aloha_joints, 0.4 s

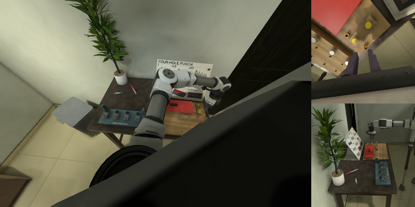R joints 34 93 108 76 82 74 50, 440 -566 83, -1 2 -100, 37 -93 -2, 25. Torso joints 671. Camera 235 -35 704, 53 -28 -80, -47 -88 0
[0.597, 1.620, 1.890, 1.323, 1.423, 1.286, 0.873, 0.23, 0.671]

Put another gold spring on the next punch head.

[0.617, 1.603, 1.899, 1.297, 1.438, 1.269, 0.867, 0.23, 0.671]
